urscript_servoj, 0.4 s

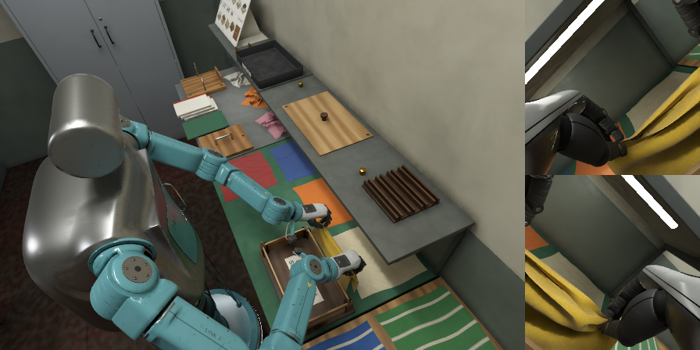R joints 46 46 -72 96 4 -50 75, 550 -236 151, 28 0 -96, 96 0 28, 0, tips 10 39 123, 17 51 124, 5 56 125. L joints 50 -2 -76 68 -6 -68 78, 551 -56 153, 28 0 -96, -96 0 -28, 0, tips 16 -40 124, 21 -55 124, 4 -52 121. Torso joints 429. Base. Camera 248 -571 1064, 16 66 -73, 93 -36 -12
servoj([0.8051, 0.7995, -1.2518, 1.6793, 0.0784, -0.8670, 1.3011]) # right
rq_move(255) # right
set_thumb([0.010, 0.039, 0.123]) # right
set_index([0.017, 0.051, 0.124]) # right
set_middle([0.005, 0.056, 0.125]) # right
servoj([0.8782, -0.0341, -1.3241, 1.1808, -0.1116, -1.1945, 1.3622]) # left
rq_move(255) # left
set_thumb([0.016, -0.040, 0.124]) # left
set_index([0.021, -0.055, 0.124]) # left
set_middle([0.004, -0.052, 0.121]) # left
set_torso([0.429])
set_base([0.000, 0.000, 0.0000])

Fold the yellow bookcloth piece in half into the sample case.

servoj([0.7839, 0.8036, -1.2794, 1.6815, 0.1330, -0.8826, 1.2831]) # right
set_thumb([0.019, 0.064, 0.112]) # right
set_index([0.020, 0.036, 0.117]) # right
set_middle([0.005, 0.046, 0.120]) # right
servoj([0.8808, -0.0242, -1.3876, 1.1796, -0.0112, -1.1993, 1.3875]) # left
set_thumb([0.017, -0.060, 0.116]) # left
set_index([0.020, -0.046, 0.119]) # left
set_middle([0.004, -0.046, 0.118]) # left
set_base([0.000, 0.000, 0.0001])
